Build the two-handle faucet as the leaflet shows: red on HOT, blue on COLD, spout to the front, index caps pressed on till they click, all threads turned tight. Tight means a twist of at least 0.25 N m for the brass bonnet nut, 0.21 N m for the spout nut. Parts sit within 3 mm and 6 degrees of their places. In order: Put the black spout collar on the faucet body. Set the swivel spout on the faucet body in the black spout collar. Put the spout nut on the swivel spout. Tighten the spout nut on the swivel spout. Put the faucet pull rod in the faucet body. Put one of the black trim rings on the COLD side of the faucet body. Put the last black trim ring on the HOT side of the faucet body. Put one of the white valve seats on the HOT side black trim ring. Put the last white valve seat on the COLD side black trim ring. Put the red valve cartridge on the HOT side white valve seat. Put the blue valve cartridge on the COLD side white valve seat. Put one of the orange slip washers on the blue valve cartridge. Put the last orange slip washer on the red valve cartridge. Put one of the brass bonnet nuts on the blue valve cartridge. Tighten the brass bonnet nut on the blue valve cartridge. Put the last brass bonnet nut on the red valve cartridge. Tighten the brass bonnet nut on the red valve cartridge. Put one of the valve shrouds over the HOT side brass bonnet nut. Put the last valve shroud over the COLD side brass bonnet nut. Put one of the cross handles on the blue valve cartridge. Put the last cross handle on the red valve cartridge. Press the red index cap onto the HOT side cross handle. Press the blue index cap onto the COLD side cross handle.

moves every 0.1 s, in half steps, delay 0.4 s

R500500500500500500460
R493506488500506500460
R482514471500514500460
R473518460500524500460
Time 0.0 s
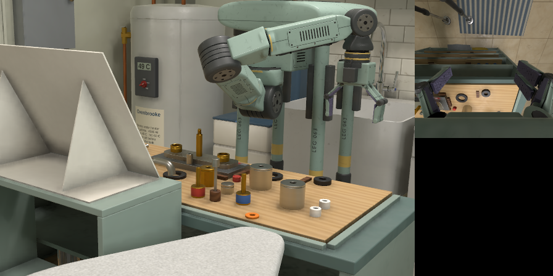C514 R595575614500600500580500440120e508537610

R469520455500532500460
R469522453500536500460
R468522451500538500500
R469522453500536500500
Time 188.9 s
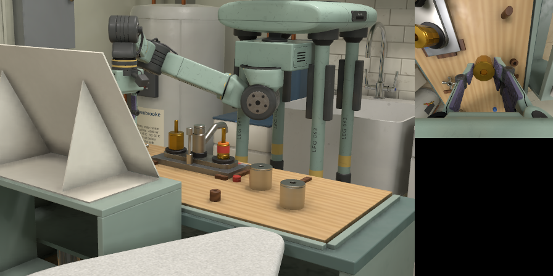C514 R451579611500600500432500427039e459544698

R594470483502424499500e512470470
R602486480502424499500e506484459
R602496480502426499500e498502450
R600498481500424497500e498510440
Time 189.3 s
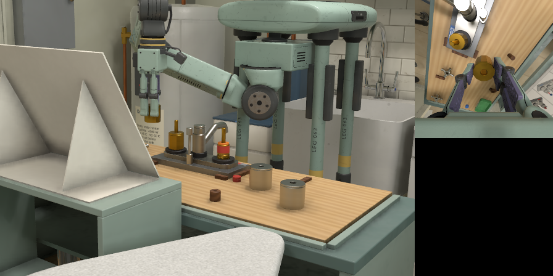C514 R471565607499600500490500400039e461538689

R600500481499424498500
R597506481499424498500
R579526483500430500500e504508451
R555548489502440499500e503504475
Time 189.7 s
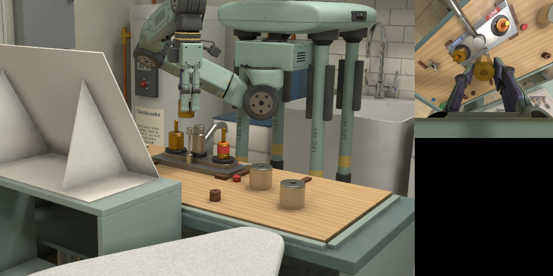C514 R493563602499600500546501411039e461537679

R527556496502458499500e492520491
R507550499499474498500e487532497
R499530498
hold
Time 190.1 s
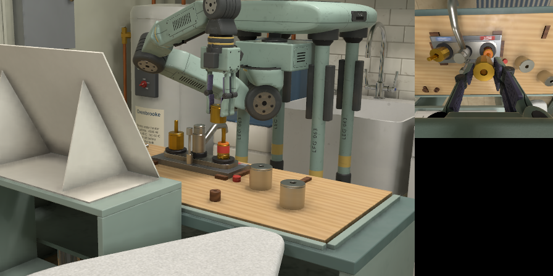C514 R511569599499600500584501446039e462539668

R498500501500500500500
hold
hold
hold
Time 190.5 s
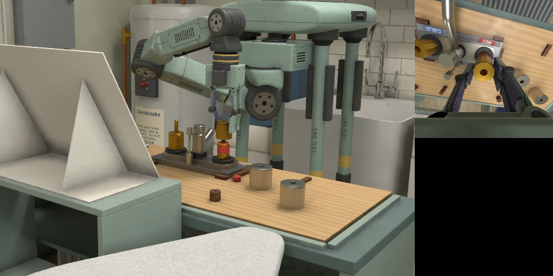C514 R512576599500600500590500457039e460543668

hold
R502500499
R502502499
R502506499
R500510500
R500510500
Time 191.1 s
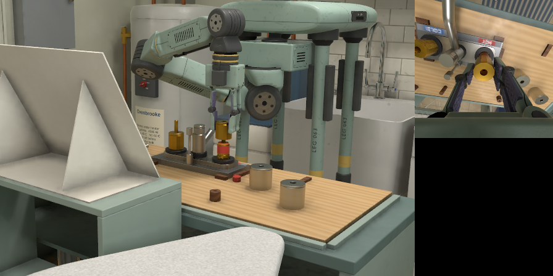C514 R511576599500600500590500457039e460543668

R500510500
R500510500
R500510500
R500510500
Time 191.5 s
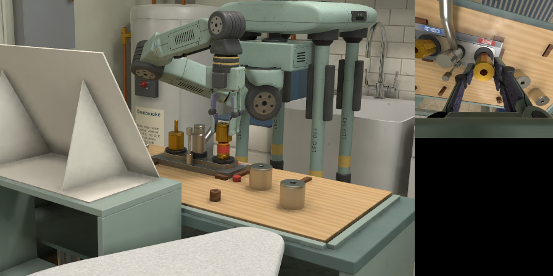C514 R512578599500600500590500457039e460544668

R500510500
R500512500
R500512500
R500510500
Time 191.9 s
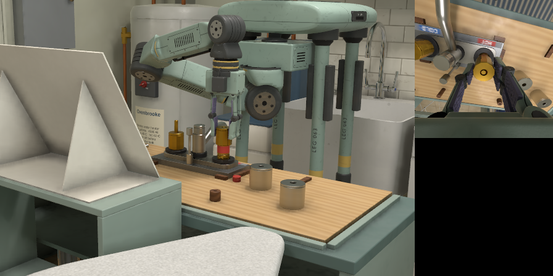C514 R512580599500600500590500457039e459545668

R500510500
R500510500
R500510500
R500510500
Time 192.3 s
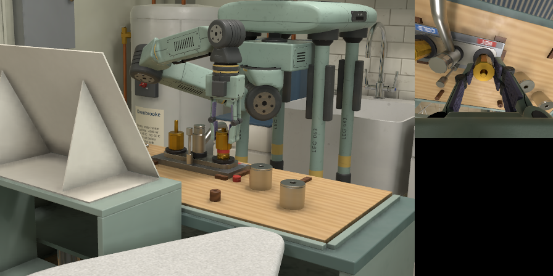C514 R512583599500600500590500457039e459547668

R500510500
R500510500
R500508500
hold
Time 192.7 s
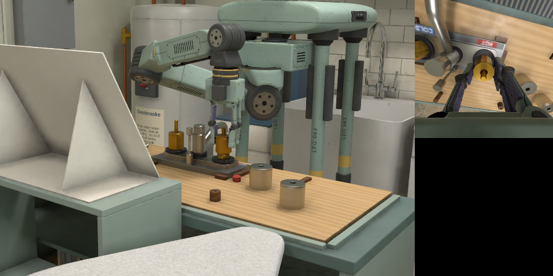C514 R512585599500600500590500457039e459548668

hold
R500502500500546500500
R500502500500592500500
R500502500500610500500e516444526
R500502500500610500500
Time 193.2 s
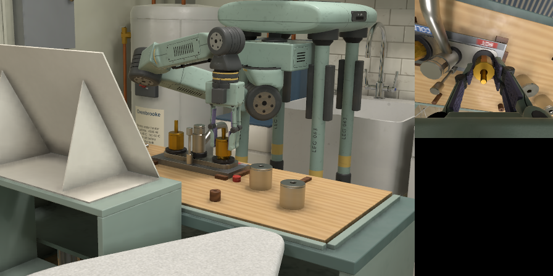C514 R512587599500600500590500457039e458548668

R500502500500612500500e509474511
R500502500500612500500e500500500
R500502500500610500500e499506498
R500502500500612500500e499506498
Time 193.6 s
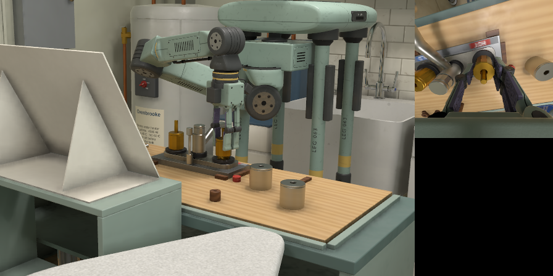C514 R511587599500600500556500417039e460541671

R500502500500612500500e499504498
R500502500500610500500e501496502
R500502500500612500500e500500500
R500502500500610500500e496510495
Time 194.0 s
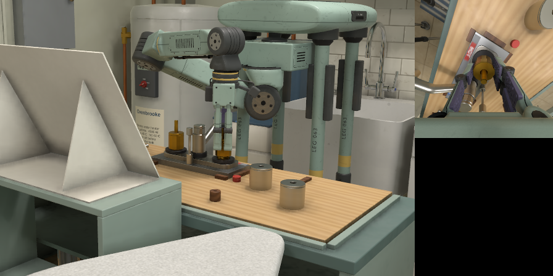C514 R511587599500600500467500406039e461538673

R500502500500612500500e499502498
R500502500500610500500e499504498
R500502500500612500500e501498502
R499502498500612500500e501498502
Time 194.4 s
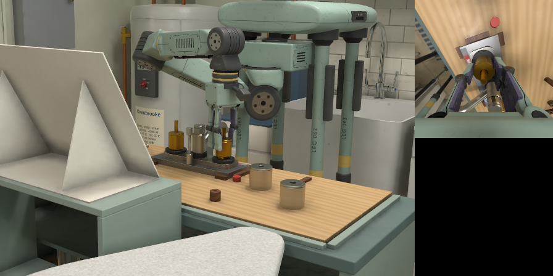C514 R512587599500600500413500452039e462538673

R499502498500610500500e500500500
R499502498500612500500e497504500
R499502498500610500500e497504500
R499502498500610500500e499506498
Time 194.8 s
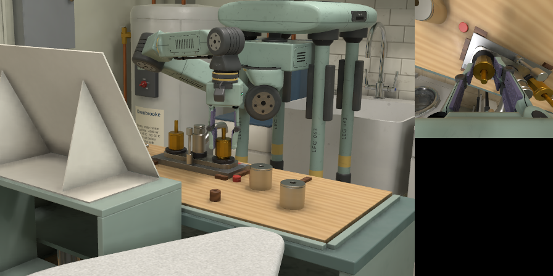C514 R512587599500600500409500541039e461538673

R499502498500612500500e503496503
R499502498500608500500e500500500
R500502500500590500500e500498500
R500502500500566500500
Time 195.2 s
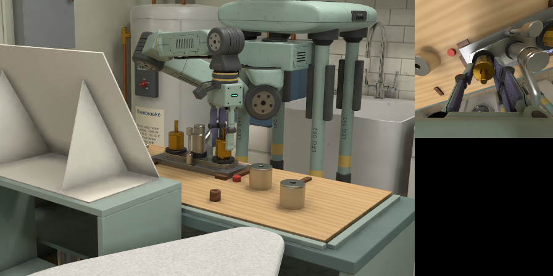C514 R512587599500600500469500595039e461538673

R500502500500538500500
hold
hold
R500500500500500500500
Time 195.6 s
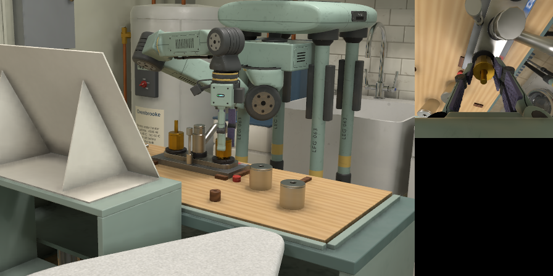C514 R512587599500600500539500592039e462536674

hold
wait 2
R500500500500500500511
hold
hold
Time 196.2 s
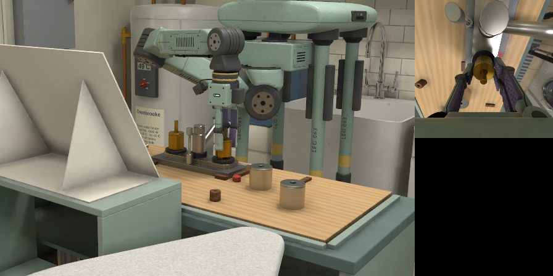C514 R512587599500600500549500587039e462535674

hold
R500500500500496500500
R500502500500462500500
R500502500500420500500
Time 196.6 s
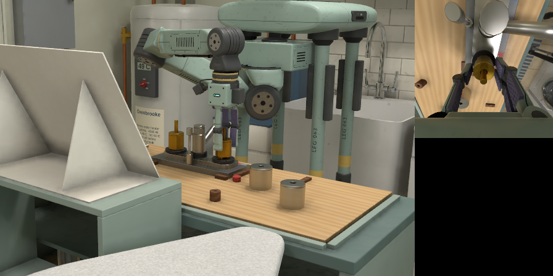C514 R512587599500600500549500587050e462535674

R499502498500398500500
R500500500500392500500e483558473
R500500500500392500500e490532485
R500502500500392500500e497514493
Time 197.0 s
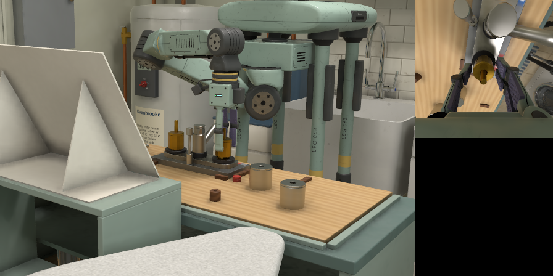C514 R512587599500600500532500595050e462537674

R500500500498394501500e501496502
R500500500498394501500e501496502
R500500500500390500500e500498500
R500500500500394500500e499506496
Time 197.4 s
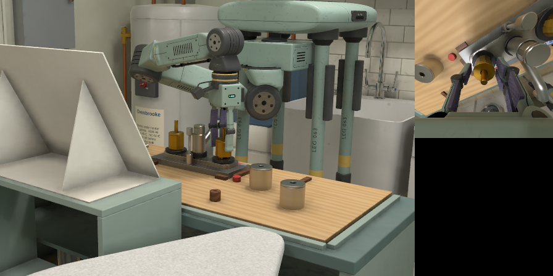C514 R511587599501600500453500589050e459546669

R500500500500394500500e499506498
R500500500500390500500e501496502
R500500500500390500500e500500500
R500500500500394500500e501496502
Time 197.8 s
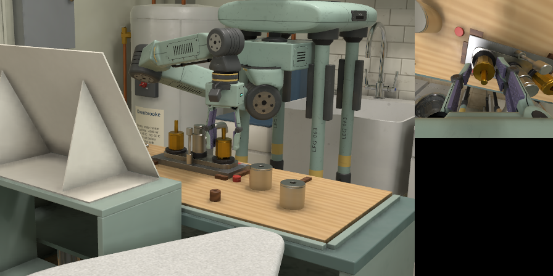C514 R512587599500600500402500519050e459547669

R500500500500392500500e501496502
R500500500500392500500e500498500
R500500500500392500500e500496503
R500500500500394500500e499504498
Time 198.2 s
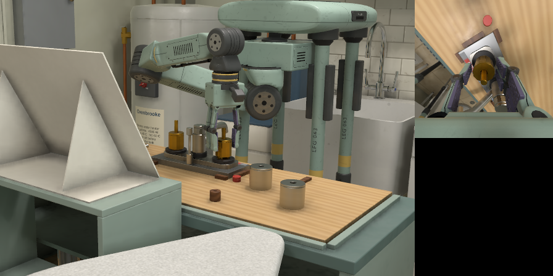C514 R512587599500600500419501442050e459547669

R500500500500394500500e500502497
R500500500500392500500e499506496
R500500500500392500500e500498503
R500500500500392500500e500498503
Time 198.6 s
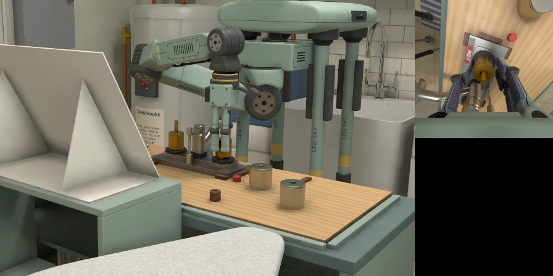C514 R512587599500600500476500403050e459546669

R500500500500392500500e500498503
R500500500500392500500e501494504
R500500500500392500500e499504498
R500500500500396500500e499502498
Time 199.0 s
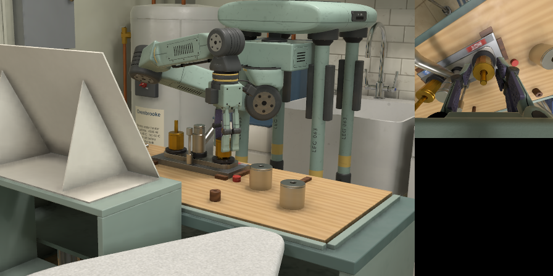C514 R512587599500600500561500421050e459547669

R500500500500428500500e501492504
R500500500500470500500
hold
hold
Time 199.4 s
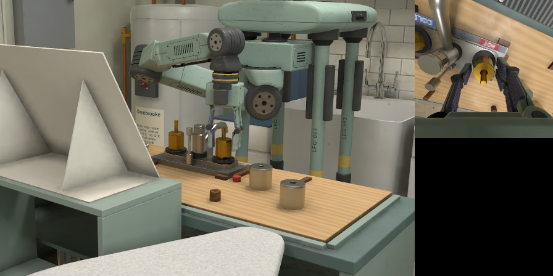C514 R512587599500600500599500488050e459547669

R500500500500502500479
hold
hold
hold
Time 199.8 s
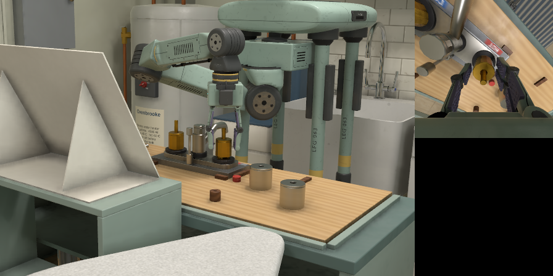C514 R512587599500600500600500502050e459546669

hold
R500500500
R500500500498502501500
R500500500498536501500
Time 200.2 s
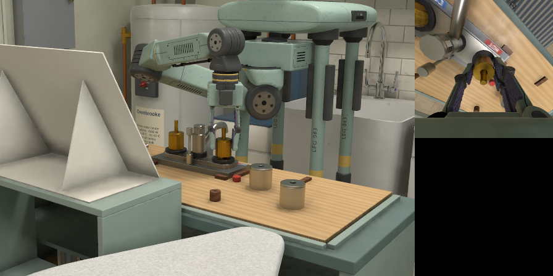C514 R512587599500600500600500501039e459546669

R500500500500580500500
R500500500500604500500
R500500500500612500500e513468513
R500500500501612502500e507484505
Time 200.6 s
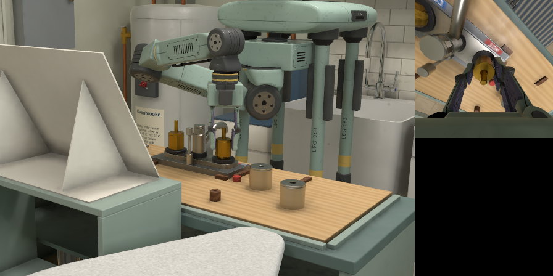C514 R512587599500600500600500490039e459545670

R500500500501612502500e502496499
R500500500501612502500e498504494
R500500500500612500500e499504496
R500500500500612500500e503494500
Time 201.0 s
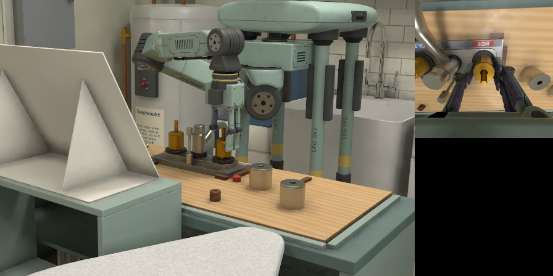C514 R511587599500600500563500423039e461538673

R500500500500612500500e502498499
R500500500502610499500e503494500
R500500500502610499500e502498499
R500500500502612499500e498510494
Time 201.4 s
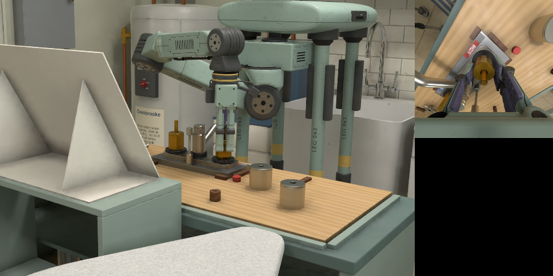C514 R511587599500600500485500401039e461538673

R500500500502612499500e500502497
R500500500502612499500e499502498
R500500500502612499500e500500500
R500500500500612500500e501496502
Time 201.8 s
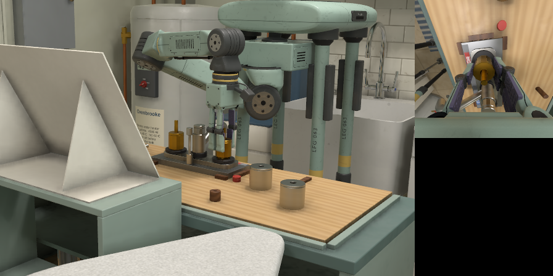C514 R512587599500600500417500444039e461538673

R500500500499614498500e500502500
R499500498499610498500e497506500
R499500498499610498500e498504501
R499500498499610498500e497506500
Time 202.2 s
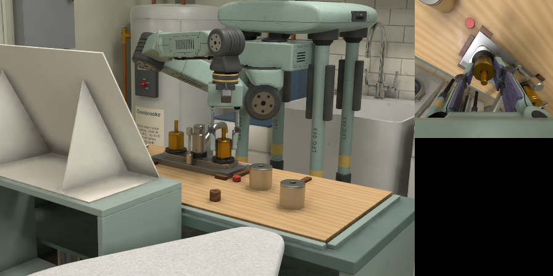C514 R512588599500600500401500513039e461538673

R500500500499614498500e501496504
R500500500499610498500e500500503
R500500500499608498500e500502503
R500500500499600498500e500502503
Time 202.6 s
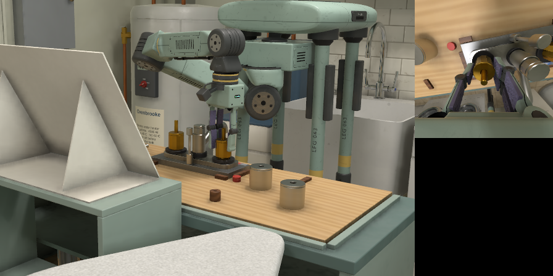C514 R512588599500600500451500587039e461538673

R500500500498586501500e503490507
R500500500498556501500
hold
R500500500498504501500
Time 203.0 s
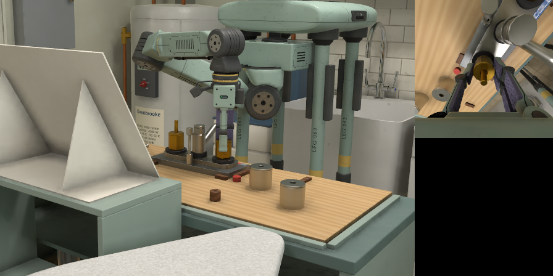C514 R512588599500600500519500598039e461538673

hold
R500500500498500501511
hold
hold
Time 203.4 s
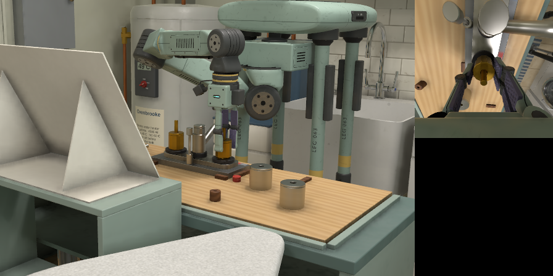C514 R512588599500600500551500586039e462536674

hold
R500500500500498500500
R500500500500464500500
R500500500500420500500
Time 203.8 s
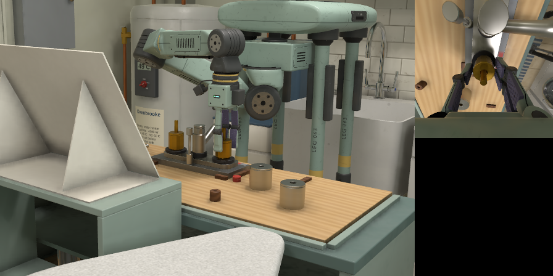C514 R512588599500600500551500586050e462536674

R499500498500398500500
R500500500500392500500e483558475
R500500500500392500500e490534485
R500500500500394500500e498512491
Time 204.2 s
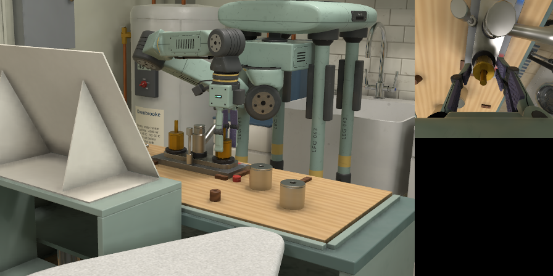C514 R512588599500600500525500597050e461539672

R500500500500392500500e501496502
R500500500500392500500e501496502
R498500501500394500500e502498499
R500500500500390500500e501494502
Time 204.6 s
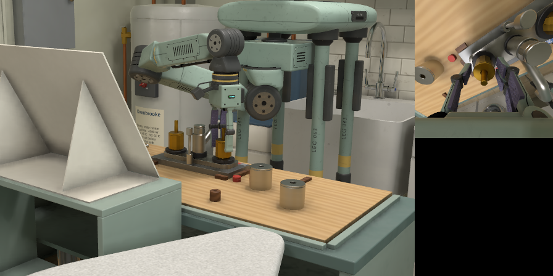C514 R512588599500600500447500585050e458547669

R500500500500392500500e500502497
R500500500500392500500e500502497
R500500500500390500500e499506496
R500500500500394500500e501494502
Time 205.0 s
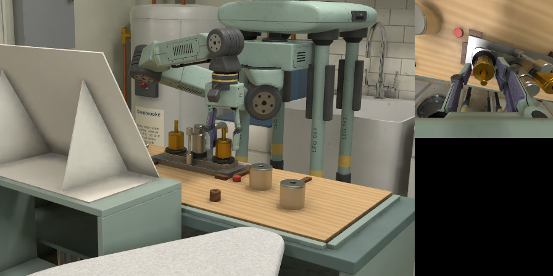C514 R512588599501600500402501521050e459546669

R500500500500392500500e501496502
R500500500500392500500e500500500
R500500500500392500500e500496503
R500500500500390500500e499504498
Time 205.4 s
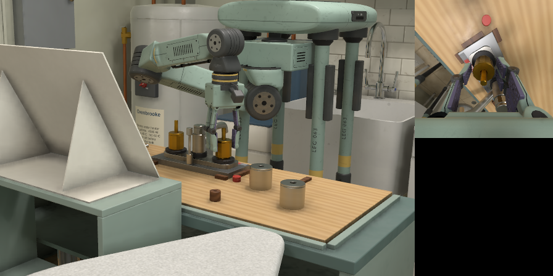C514 R512588599500600500412501452050e459547669

R500500500500390500500e498502501
R500500500500394500500e497506500
R500500500500394500500e500496503
R500500500500394500500e501496502
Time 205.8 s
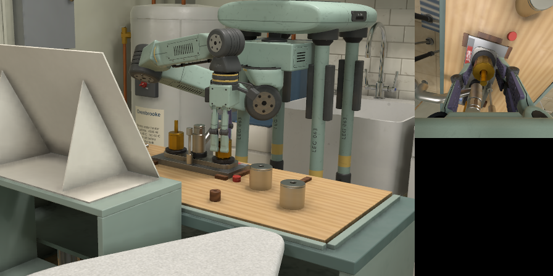C514 R512587599500600501484500401050e459547669

R500500500500394500500e500500500
R500500500500390500500e500498503
R500500500500392500500e499504498
R500500500500394500500e500500500
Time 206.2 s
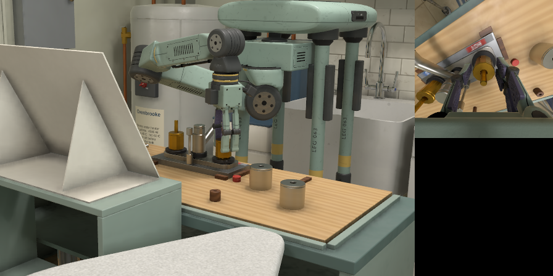C514 R512588599500600500551500414050e459547669

R500500500500428500500e502490506
R500500500500470500500
hold
hold
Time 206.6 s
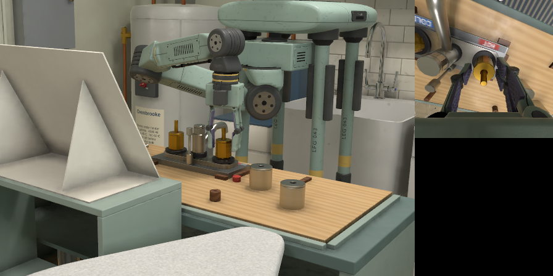C514 R512588599500600500597500477050e459547669

R500500500500500500479
hold
hold
hold
hold
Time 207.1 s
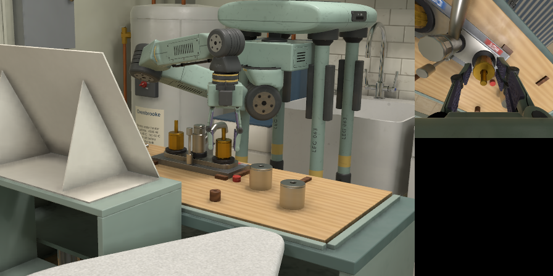C514 R512588599500600500600500499050e459546669

hold
R500500500500504500500
R500500500500538500500
R500500500500580500500
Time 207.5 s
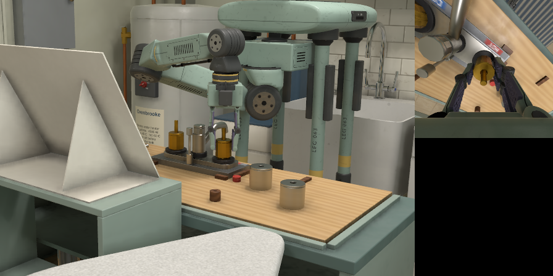C514 R512588599500600500600500500039e459546669

R500500500500604500500
R500500500500612500500e510470512
R500500500500610500500e504488505
R500500500500610500500e501496502
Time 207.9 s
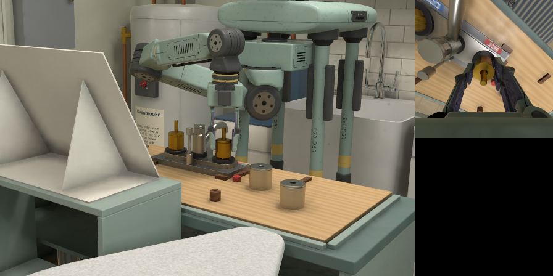C514 R512588599500600500599500488039e459544670

R500500500500610500500e499506496
R500500500500612500500e499504498
R500500500500610500500e500500500
R500500500500612500500e500500500
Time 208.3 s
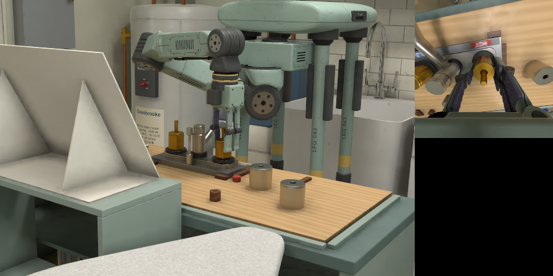C514 R512588599500600500553500415039e461538673

R500500500500612500500e503494503
R500500500500612500500e500500500
R500500500500610500500e496510495
R500500500500612500500e500500500
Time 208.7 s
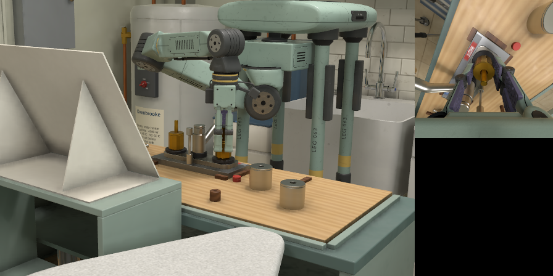C514 R512588599500600500483500401039e461538673

R500500500500610500500e500500500
R500500500500612500500e500500500
R500500500500612500500e501496502
R500500500500610500500e500500500
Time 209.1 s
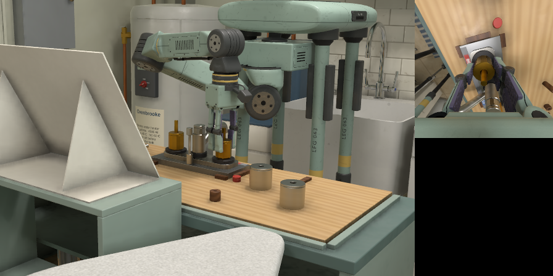C514 R512588599500600500416500446039e461539673

R500500500500612500500e499504498
R500500500500612500500e500502500
R500500500500610500500e499504498
R500500500500610500500e501496502
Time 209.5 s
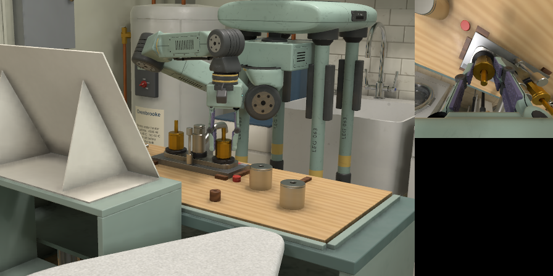C514 R512588599500600500406500535039e461538673

R500500500500612500500e501496502
R500500500500612500500e505486506
R500500500500600500500e501496502
R500500500500580500500e501498502
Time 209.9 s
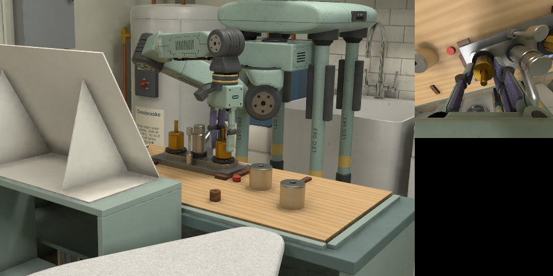C514 R512588599500600500453500588039e461539673

R500500500500548500500
R500500500500520500500
hold
hold
